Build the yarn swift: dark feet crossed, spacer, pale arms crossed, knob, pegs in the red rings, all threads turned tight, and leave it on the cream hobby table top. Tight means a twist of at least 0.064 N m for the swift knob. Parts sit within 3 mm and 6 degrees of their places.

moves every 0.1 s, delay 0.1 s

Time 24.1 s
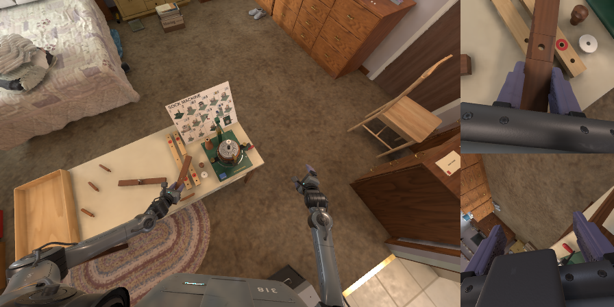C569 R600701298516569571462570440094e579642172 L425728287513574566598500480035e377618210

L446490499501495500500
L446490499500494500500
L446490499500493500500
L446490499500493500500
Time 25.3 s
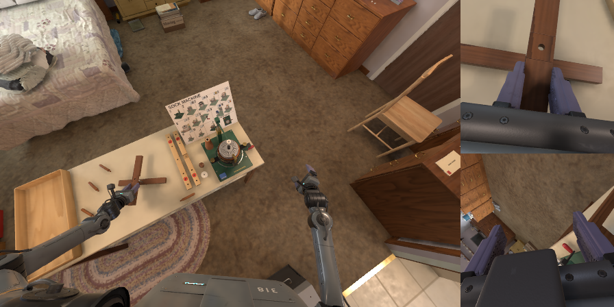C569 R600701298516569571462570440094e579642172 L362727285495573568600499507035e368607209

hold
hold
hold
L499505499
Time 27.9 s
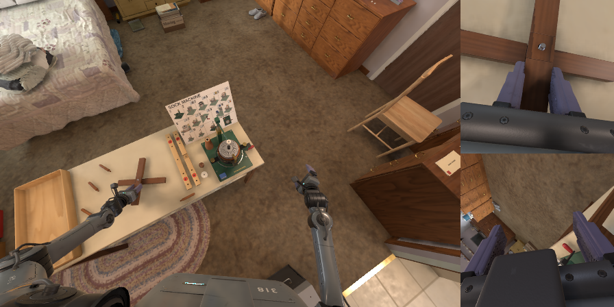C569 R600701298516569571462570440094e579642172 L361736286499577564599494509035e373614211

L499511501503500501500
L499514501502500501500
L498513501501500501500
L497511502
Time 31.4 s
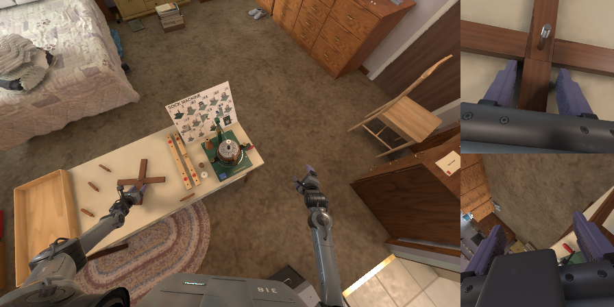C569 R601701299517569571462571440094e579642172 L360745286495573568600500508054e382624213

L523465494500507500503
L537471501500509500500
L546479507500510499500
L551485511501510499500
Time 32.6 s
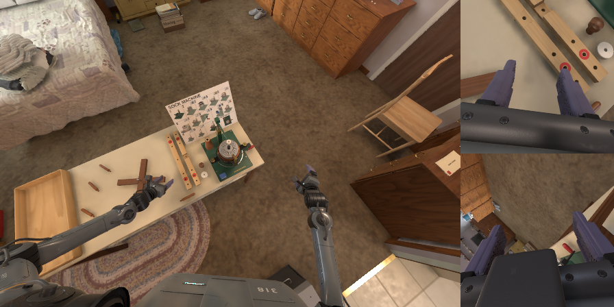C569 R600701298516569571462570440094e579642172 L414722294523573564594500466057e370609215

L551497514500511499500
L550499514500511500500
L551501513500511500500
L550504514500511500500
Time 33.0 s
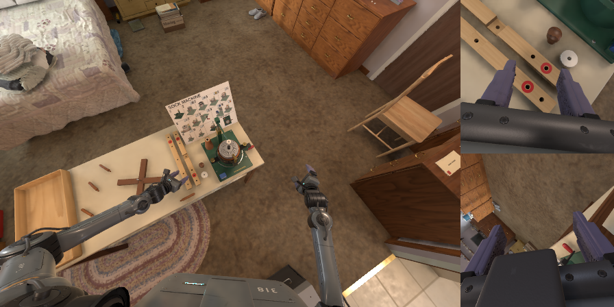C569 R600701298517569571462570440094e579642172 L434721300533573560588500452057e376616221

L548507513500510500500
L542513511500510500500
L533519508500509500500
L518521505500506500500
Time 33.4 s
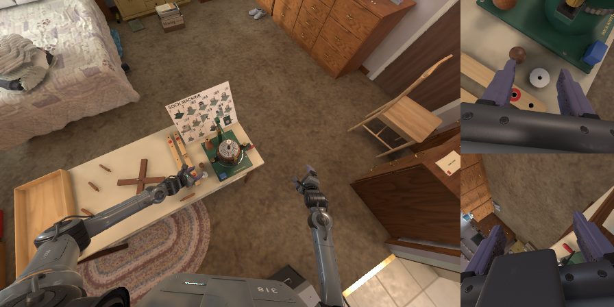C569 R600701298517569571462570440094e579642172 L457724306543573554578500437057e386624229

L505518501
L499510500
hold
L500500500
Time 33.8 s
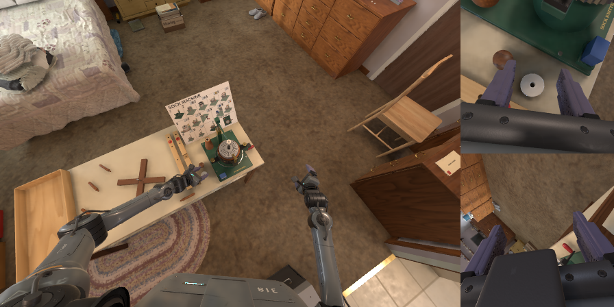C569 R600701298516569571462570440094e579642172 L462731308546573551574500433057e393628232

hold
L500502499
L500508500
L500517500
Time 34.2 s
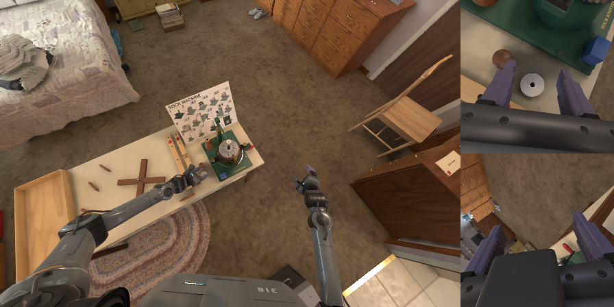C569 R600701298516569571462570440094e579642172 L462732308546573551574500433057e393628232

L501525500
L500528500
L500524500
L499518500
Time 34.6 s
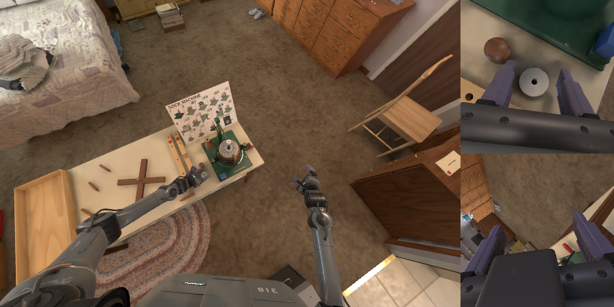C569 R600701298517569571462570440094e579642172 L462742308546573551574500433057e400633233

L499509500
L500502500
hold
L500500500500500500460
L500500500500500500460
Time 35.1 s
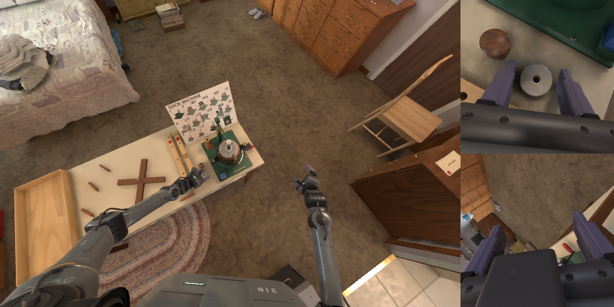C569 R600701298516569571462570440094e579642172 L462746308546573551574500433057e405635234

L500500500500500500460
hold
L500500500500500500460
L500500500500500500490
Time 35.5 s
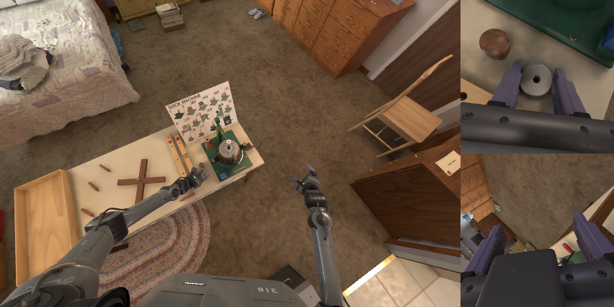C569 R600701298516569571462570440094e579642172 L462747308546573551574500433042e405635234

L500500500500500500490
L500500500500500500490
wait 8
L500488500
L499475500500498500500
L488465501500491500500
L478460500500484499500
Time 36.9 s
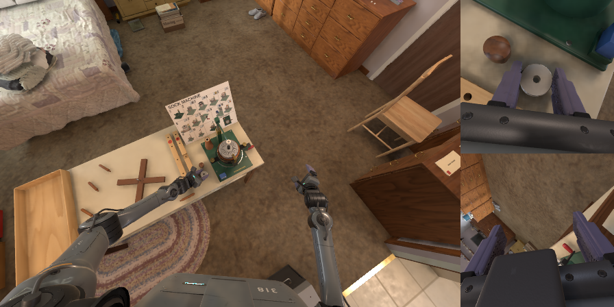C569 R600701298516569571462570440094e579642172 L462741308545573552575500434042e400633233

L467463499500479499500
L458469499500476500500
L452475498501475500500
L448480498501473500500
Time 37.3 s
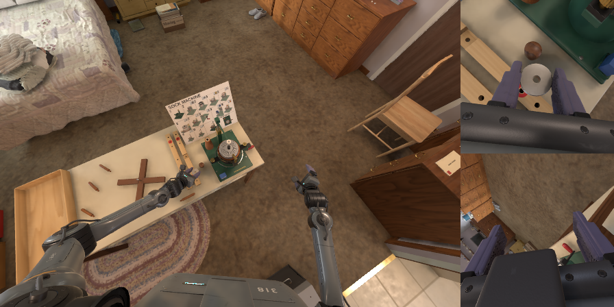C569 R600701298516569571462570440094e579642172 L451727307531573561589500455042e386625224

L447483497500472500500
L446485497500471500500
L445488496500469501500
L445490494500469501500
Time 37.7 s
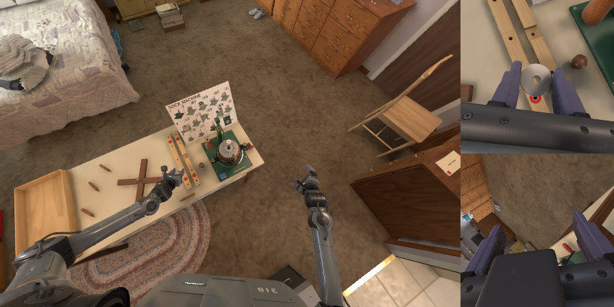C569 R600701298516569571462570440094e579642172 L425717306500573569600499500042e379620216

L445491494500469500500
L444493494500468500500
L444495493500468501500
L444497492500469501500e505506492
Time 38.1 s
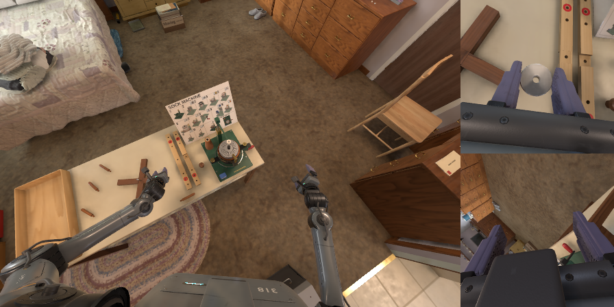C569 R600701298516569571462570440094e579642172 L400713303469573561589499546042e377619212

L445500492500470500500
L446503492500470500500
L447507492500471500500
L450513492499473500500
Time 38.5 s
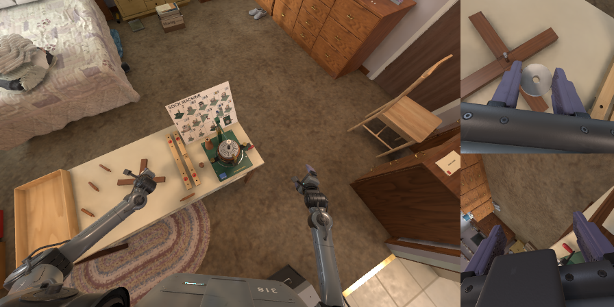C569 R600701298516569571462570440094e579642172 L376713299444573540558499582042e380622209

L461523492499475500500
L473530494500479500500
L488528497500488500500
L497521500
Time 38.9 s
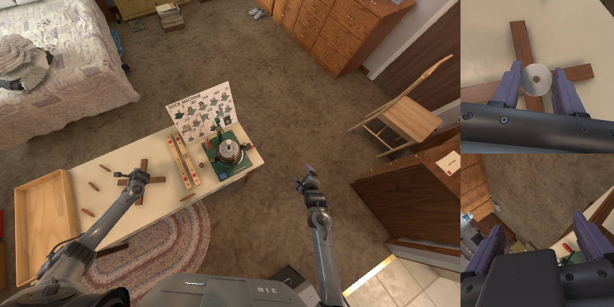C569 R600701298516569571462570440094e579642172 L358723295434573516523500597042e389630213

L500511501
hold
hold
L500505500
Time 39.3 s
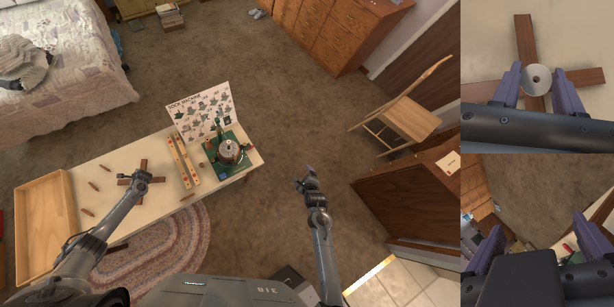C569 R600701298516569571462570440094e579642172 L357728295433573514520500598042e393632217

L500510500501500501500
L501507501
hold
hold
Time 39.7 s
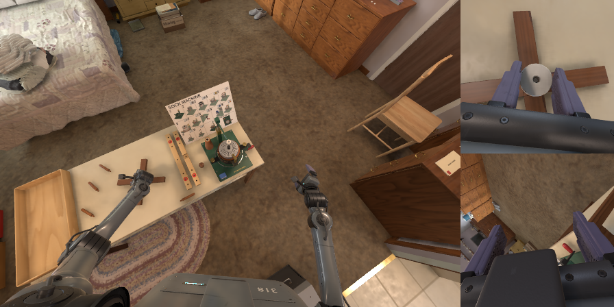C569 R600701298517569571462570440094e579642172 L357731295433572514520500598042e395633219

hold
L500502500499500501500
L501503500498500503500
L501503501497500504500
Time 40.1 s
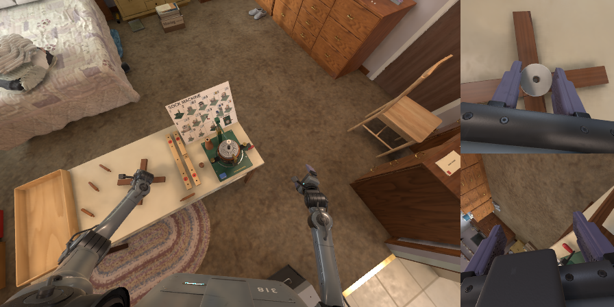C569 R600701298516569571462570440094e579642172 L357731296432572514520500598042e395633219

L501503501497500503500
L502505501499500502500
L502508501
L502506501
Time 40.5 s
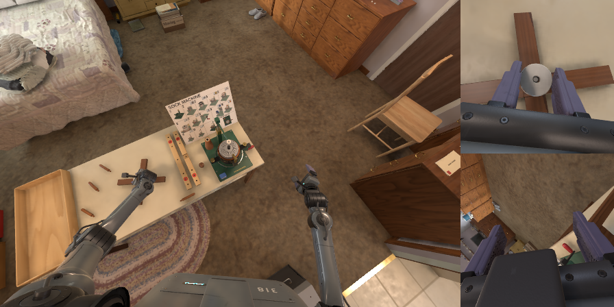C569 R600701298516569571462570440094e579642172 L357732296429569511520505598042e397634223

L502502501499500500500
hold
L500500500
hold
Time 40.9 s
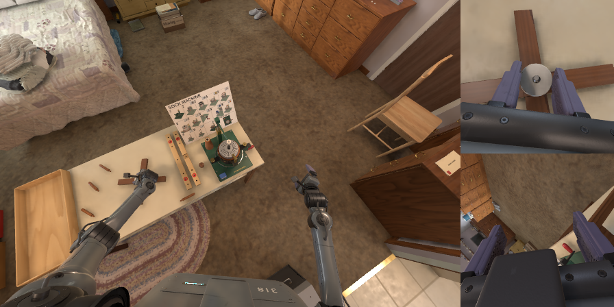C569 R600701298516569571462570440094e579642172 L358734296428569511520505598042e399635225

L500504500501500498500
L499508500503500497500
L499510499503500496500
L500510499502500496500
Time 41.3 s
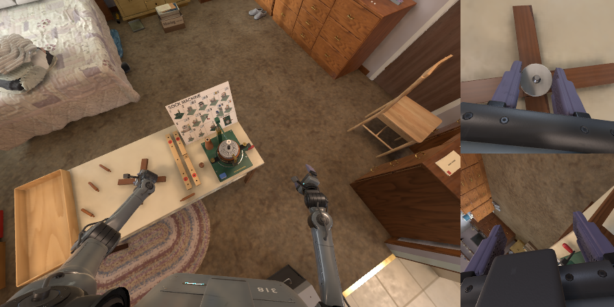C569 R600701298516569571462570440094e579642172 L358736296430570512520503598042e400635225

L500511500
L500511501501500499500
L500507501
L500503500
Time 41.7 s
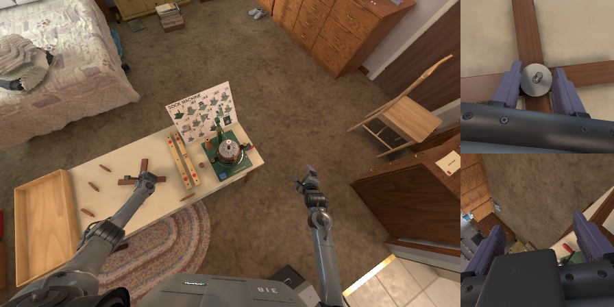C569 R600701298516569571462570440094e579642172 L358741296433573514520500598042e402636227

hold
hold
L500500500500500500519
hold
hold
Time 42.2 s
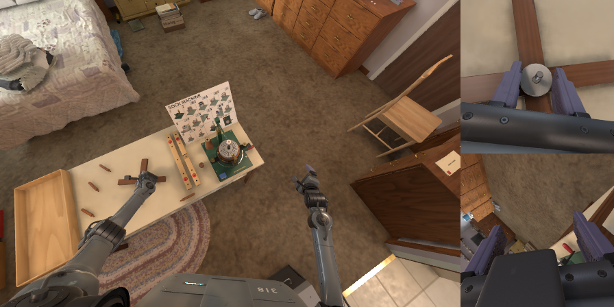C569 R600701298516569571462570440094e579642172 L358742296433573514520500598042e403636227

hold
hold
hold
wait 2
L505488499
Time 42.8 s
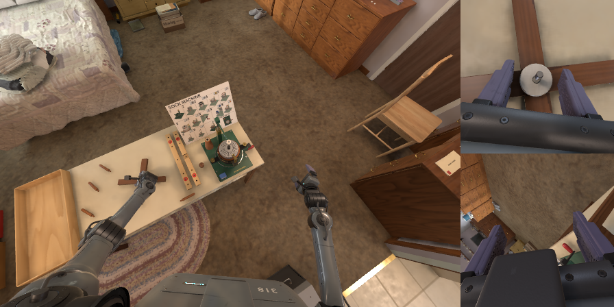C569 R600701298516569571462570440094e579642172 L358742296433573514520500598061e403636227

L511474498500501500500
L520467502500505500500e478493474
L531465508500509501493e481492480
L542471515500512501500
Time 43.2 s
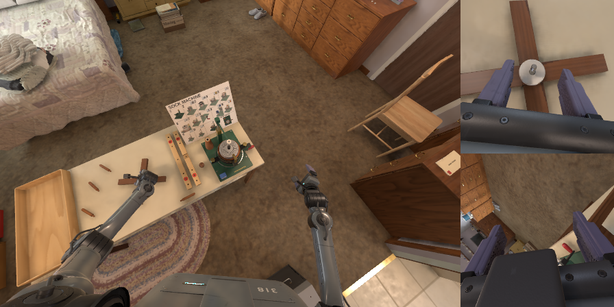C569 R600701298516569571462570440094e579642172 L365730297434573518525500597061e396634219

L547479520500514500500
L548485524500516500500
L549489526500518500500
L550492526500518500500
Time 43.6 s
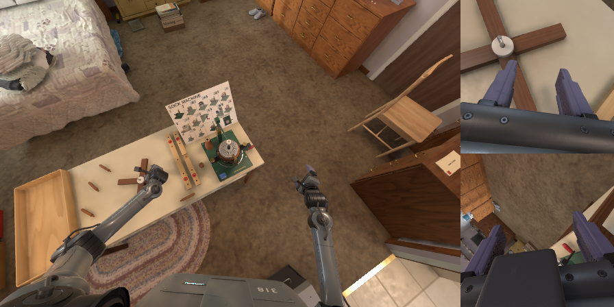C569 R600701298516569571462570440094e579642172 L385721306439572532546500589054e392631219

L551495526500518500500
L552497527500519500500
L551500527500519500500
L550504527501518500500
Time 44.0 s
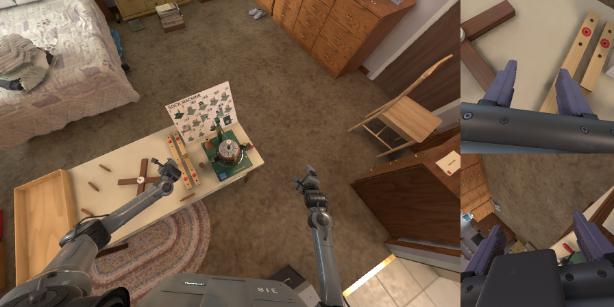C569 R600701298517569571462570440094e579642172 L407719318450572548569500572054e394631227

L549508526501517500500e523508517
L543516522500516500500
L534524517500514500500
L519524509500508500500
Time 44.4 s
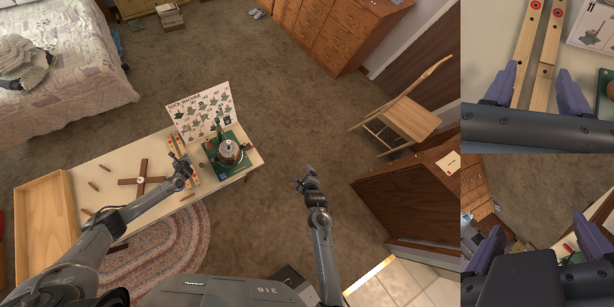C569 R600701298517569571462570440094e579642172 L427725329463572559585500553054e403634235

L506519502500503500500
L500511500
hold
hold
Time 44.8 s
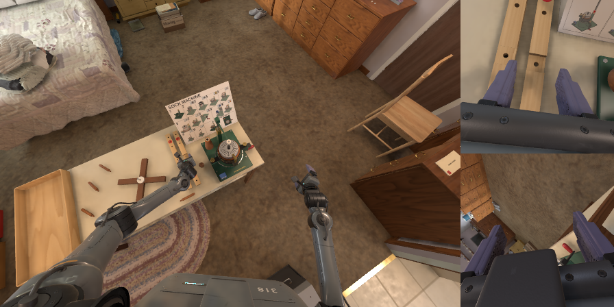C569 R600701298516569571462570440094e579642172 L430731330466572561588500548054e411636238

hold
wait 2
L500509500
L500518500500501500500
L501525500
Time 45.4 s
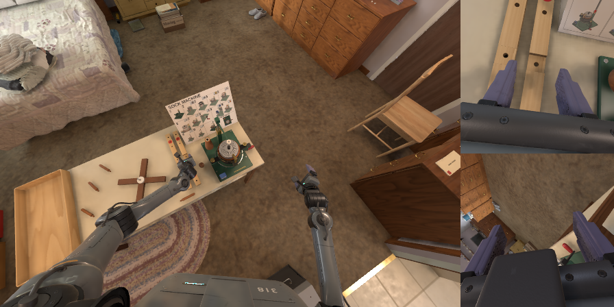C569 R600701298516569571462570440094e579642172 L430733330466572561588500548054e412636239

L501529500
L501525499
L501517500
L499509499
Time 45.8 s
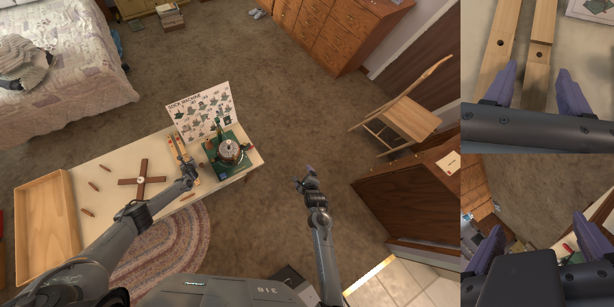C569 R600701298517569571462570440094e579642172 L431744330467572561588500547054e424638242

hold
hold
L500500500500500500460
L500500501500500500460
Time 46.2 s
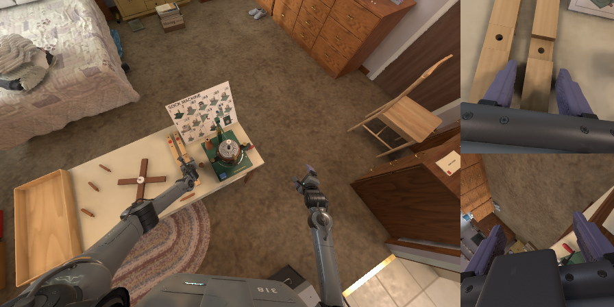C569 R600701298516569571462570440094e579642172 L430747330467572561588500547054e427639243

L500500500500500500460
hold
L500500500500500500460
L500500500500500500466
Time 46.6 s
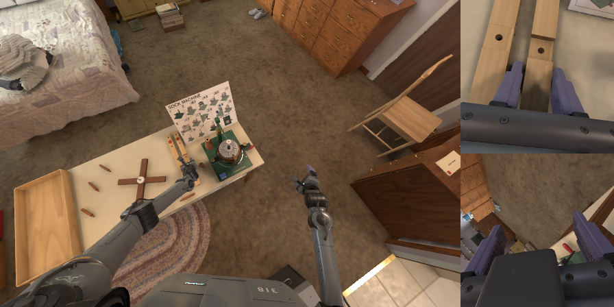C569 R600701298516569571462570440094e579642172 L430747330467572561588500547034e428639243

hold
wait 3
L500488501
L498475500500499500500
L487465495500493500500
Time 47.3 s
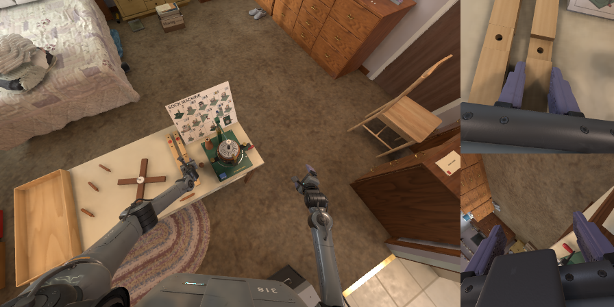C569 R601701298517569571462570440094e579642172 L431745330467572561588500547033e425638242

L478461489500487500500
L468465484500483500500
L459472481501480500500
L455478478501478501500
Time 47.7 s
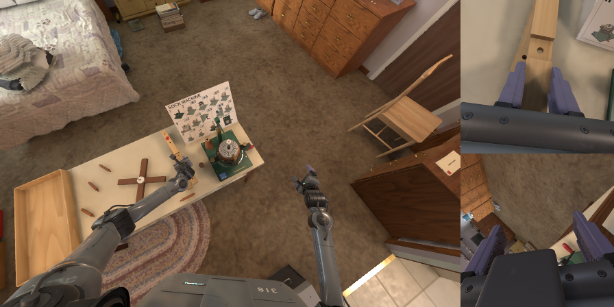C569 R600701298516569571462570440094e579642172 L422729326457572554578500562033e408635235

L454482477500477501500
L453485476500476500500
L452487475500476500500
L452490474500475501500e494500487
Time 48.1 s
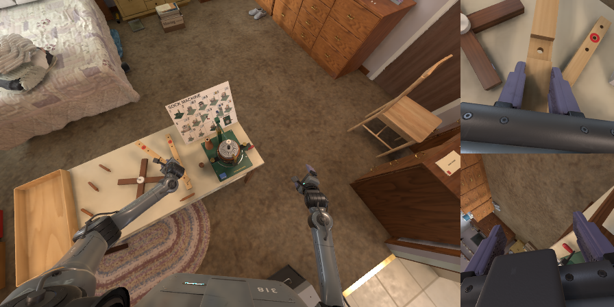C569 R600701298516569571462570440094e579642172 L402721315441572536552500585033e399633229

L453492475500475501500e498501489
L454496474500476501500e500502490
L454501475500477501500
L461513478500479501500
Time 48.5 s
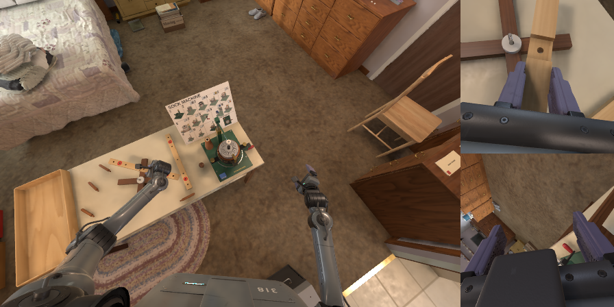C569 R600701298516569571462570440094e579642172 L384718305432572515522500598033e397634223

L472522484500483501500
L487523491500490500500
L497519497
L500511500
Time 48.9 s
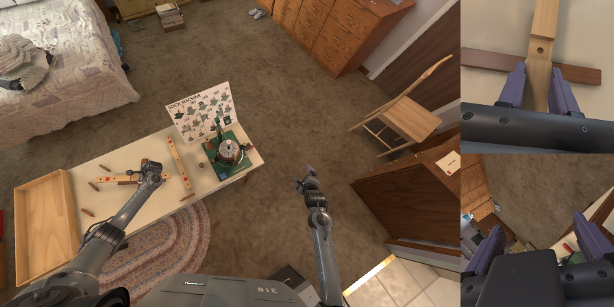C569 R600701298516569571462570440094e579642172 L368725296431572494492500600033e404637225

hold
hold
hold
hold
L500505501500500501500
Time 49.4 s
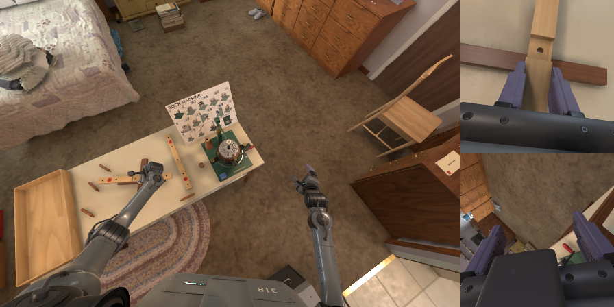C569 R600701298516569571462570440094e579642172 L368728296431572494492500600033e405637227

L501510502
L502507502
L501502500
hold
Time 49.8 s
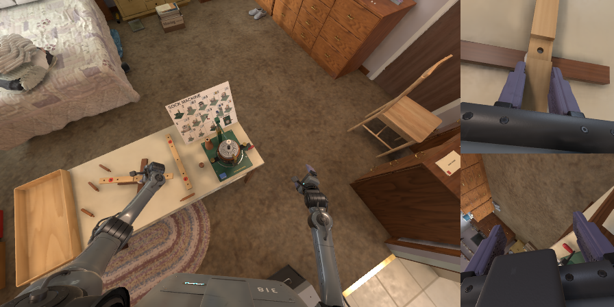C569 R600701298517569571462570440094e579642172 L369731296430571494492500600033e408638229

hold
L500501500502500502500
L500503500503500503500
L501504499503500503500
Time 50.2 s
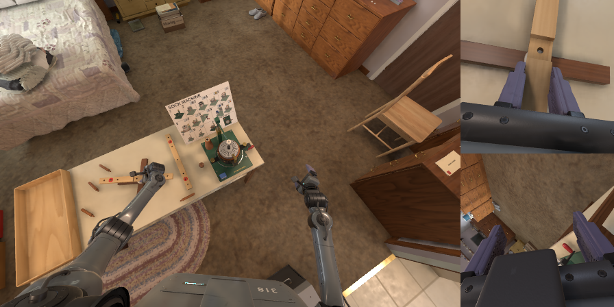C569 R600701298516569571462570440094e579642172 L368731296430571495492499600033e408638229

L501503500503500503500
L502506499503500503500
L502508498
L502506498
